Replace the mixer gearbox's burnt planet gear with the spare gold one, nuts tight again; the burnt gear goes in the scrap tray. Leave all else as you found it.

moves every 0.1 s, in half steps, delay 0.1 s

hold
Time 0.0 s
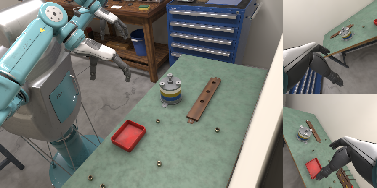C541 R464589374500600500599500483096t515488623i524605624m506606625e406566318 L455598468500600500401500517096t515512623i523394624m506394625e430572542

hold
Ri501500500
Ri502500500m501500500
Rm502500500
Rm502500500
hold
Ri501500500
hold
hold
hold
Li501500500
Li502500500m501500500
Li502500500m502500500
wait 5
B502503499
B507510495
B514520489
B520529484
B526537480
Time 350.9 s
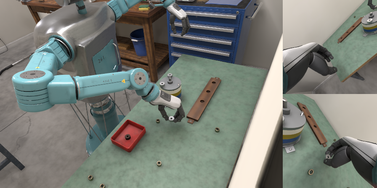C541 R510640372500600500599500484015t515533624i524561625m507563625e423573345 L535612488500600500421500561030t515476625i523430626m506431625e506574575

R515418540500442500500
R516434549500428500500
R517450553500420500500
R520464555500414500500
R520474558500412500500
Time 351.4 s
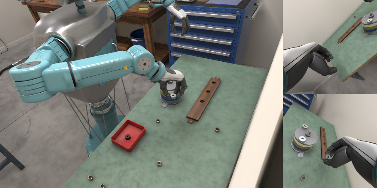C541 R514622383500600500591500542015t515533624i524561625m507563625e425567347 L535612487500600500421500561030t515476625i523430626m506431625e506574575

R519482560500412500500
R519488560500412500500e583518539
R520494558500410500500e588516551
R520498558500412500500e593518564
R517508553501422499500e586522566
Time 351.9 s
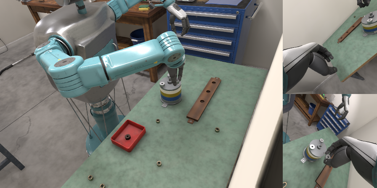C541 R520618399500600500533500595015t515533624i524561625m507563625e444573356 L535612488500600500420500561030t515476625i523430626m506431625e506574575

R515520543500436500500e570516565
R511528526500458500500t502512496m499494497e547516547
R505528512499478499500
R500518503499492499500
hold
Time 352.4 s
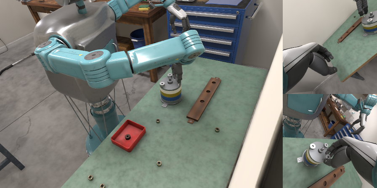C541 R522623407500600500491500600014t516533624i524561625m506562625e459577369 L535612488500600500421500561030t515476625i523430626m506431625e506574575

R500502500
hold
hold
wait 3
R500508497
R501516496
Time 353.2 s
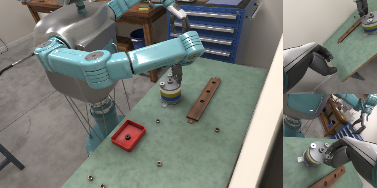C541 R522624407500600500491500600014t516533624i524561625m506562625e459578369 L535612488500600500421500561030t515476625i523430626m506431625e506574575

R501518496
R501512499
R500508500
hold
hold
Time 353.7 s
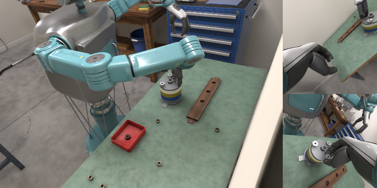C541 R522627406500600500491500600014t516533624i524561625m506562625e459580369 L535612488500600500421500561030t515476625i523430626m506431625e506574575

R499500499500550500500
R499500499500598500500e423476427
R497500500501610499500
R499500501501602499500e435448458
R499500501501592499500e452430482
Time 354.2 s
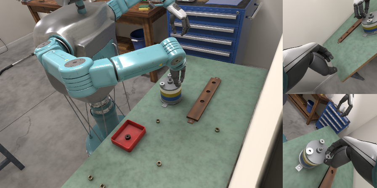C541 R522627406500600499551501586014t515533624i524562625m506562624e448576359 L535612487500600500421500561030t515476625i523430626m506431625e506574575

R499500501501580499500
R500500500501572501500e486422519
R500500500501570501500
R499500501500572500500e504450528
R499500501500574500500e512492513
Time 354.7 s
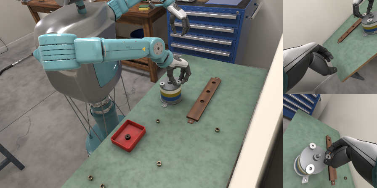C541 R522627406500600499594500533014t515533624i524562625m506562624e442557360 L535612488500600500421500561030t515476625i523430626m506431625e506574575

R500500500501574499500e520520504
R501500501500584500500e534518516
R501500501500604500500
R501500501500618500500e567486575
R503500500500624500500
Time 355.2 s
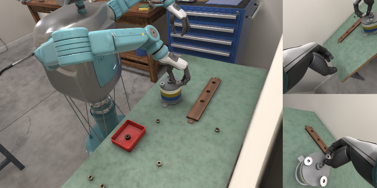C541 R522627407500600500589500455014t515533624i524562625m506562624e449557366 L535612488500600500421500561030t515476625i523430626m506431625e506574575

R503500500500624500500e568500592
R503500500500624500500
R501500499499624499500
R501500499499622499500e550538579
R503500500500622500500e544560565
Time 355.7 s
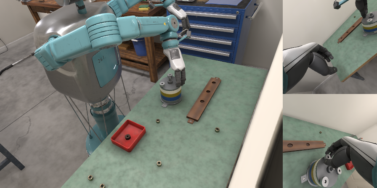C541 R523627407500600500498500400014t515532624i524561625m506562624e466559388 L535612488500600500420500561030t515476625i523430626m506431625e506574575

R501500499500622500500
R500500497500596500500t501506499i499496499m500497499e527546554
R500496500500548500500t501500500i500499500m500499500
R499490499500486500500t500499500i500501500m500501500
R499482499500426500500t500498500i500501500m500502500e483470453
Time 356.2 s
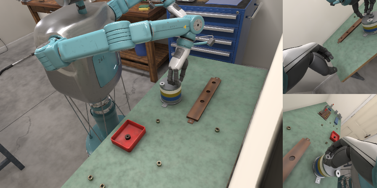C541 R523627407500600500430500428016t515531624i525562626m506563625e474570403 L535612488500600500421500561030t515476625i523430626m506431625e506574575

R499478499499390499500t500498500i500502500m500502500e464436436
R500482500500378497500t500498500i500503500m500503500e454428435
R499490499500378500500t500497500i500504500e452452425
R497498500501378501500i499503500e447476412
R497500500501378501500
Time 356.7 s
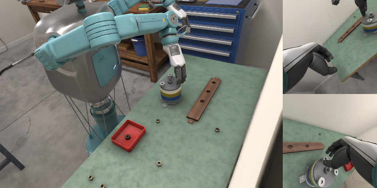C541 R523623407500600500523500403024t515528624i525566625m506566625e465558387 L535612488500600500421500561030t515476625i523430626m506431625e506574575

R497500500500378500500t500499500m501501501
R497500500500378500500e430508411
R497502500500378500500
R499500499500386500500
R500502497501400501500e454532449 Le501500501
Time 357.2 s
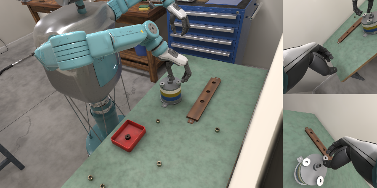C541 R522623407500600499597500477026t515527624i524567626m507567626e448558364 L535612488500600500421500561030t515476625i523430626m506431625e506574575

R503502497501410501500
R501500499501412501500
R501500499500414500500e498554482
R503500497501414499500e515580489
R501502499500408500500e536602505
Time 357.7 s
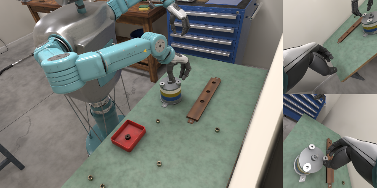C541 R522623407500600500583500555026t515527624i524567626m507567626e441569355 L535612488500600500420500561030t515476625i523430626m506431625e506574575

R501502499500400500500e551590527
R500508500500390500500
R500516500499382499500
R501520501499404499500t500505500i500494500m500494500
R501518501500450500500
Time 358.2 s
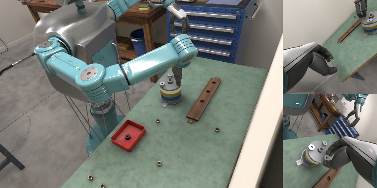C541 R522625406500600501504499600025t515527624i524567626m507567626e455587364 L535612488500600500420500561030t515476625i523430626m506431625e506574575

R500510500t500505500i500494500m500494500
Rt500499500i500496500m500499500
Rt500504499i500497499m500497499
Rt501510497i499496498m499495497
Rt501514496i499494498m499493497
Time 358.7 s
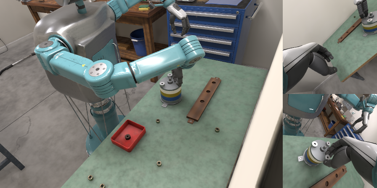C541 R522627406500600501491499600016t515530624i524561626m507562626e460588369 L535612488500600500421500561030t515476625i523430626m506431625e506574575

R499502499499508499500
R500502500499550499500e462500455
R501502499500594500500
R500502497500608500500e425486431
R499502499501604499500e435468447
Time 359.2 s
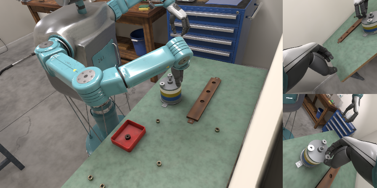C541 R522627406500600499534501594014t515532624i524561626m506562625e453588361 L535612488500600500421500561030t515476625i523430626m506431625e506575575

R500502500501598499500t502511497i498493498
R499502499503592500500
R500502500503590500500e484458494
R500502500500590500500
R500502500500592500500e517460517
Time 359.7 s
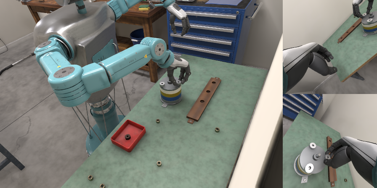C541 R522627407500600500593500536015t515532624i524561626m506561625e442578353 L535612488500600500421500561030t515476625i523430626m506431625e506574575

R500504500500598500500
R500504500500608500500
R500502500500618500500
R500502500499624501500e577486579
R500504500499624501500
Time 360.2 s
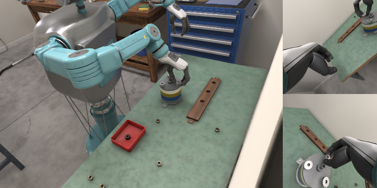C541 R522627407500600501583500444015t515532624i524561626m506561625e452572362 L535612488500600500421500561030t515476625i523430626m506431625e506574575

R500504500499624501500e568488595
R500504500499624501500e557476601
R500504500499624501500e549470608
R500502500499624501500e541490601
R500502500500624500500
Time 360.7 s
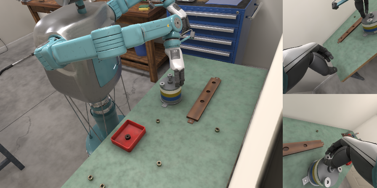C541 R523627407500600500486500401015t515531624i524560626m506561625e468567387 L535612488500600500420500561030t515476625i523430626m506431625e506574575

R500504500500612500500t501509498i499496499m500496499e529530576
R499502501501568501500t501503500i500499500m500499500
R499496501501514501500t501500500i500501500m500501500
R500490500501450501500t501499500i500502500m500501500e487482467
R501482501501402499500t500499500i500502500m500502500e471442448
